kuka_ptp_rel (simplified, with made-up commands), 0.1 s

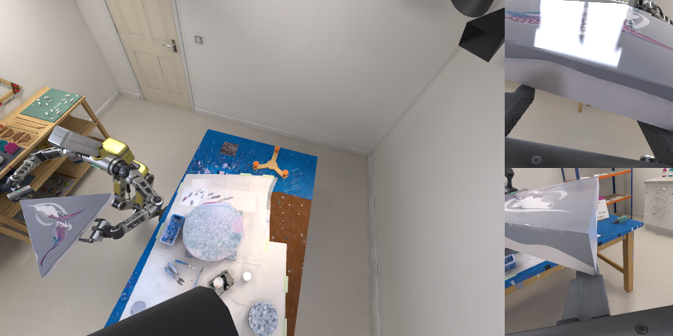R joints 60 60 -45 105 -53 42 -49, 503 -133 1119, 38 91 -15, 92 -37 8, 0. L joints 49 70 -28 90 -37 72 -65, 469 280 1118, 27 -93 -23, -96 -26 -7, 110. Torso joints 366. Base. Camera 507 1249 2489, -53 -17 -83, -41 91 7

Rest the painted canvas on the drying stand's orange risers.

R: PTP_REL {A1 0.03, A2 -0.14, A3 -0.08, A4 -0.15, A5 -0.07, A6 0.02, A7 0.00}
R: GRIP(0.3)
L: PTP_REL {A1 0.12, A2 -0.17, A3 -0.09, A4 -0.19, A5 -0.13, A6 0.09, A7 0.02}
L: GRIP(110.0)
SET_base({forward -0.2, left 0.0, turn_left -0.24})
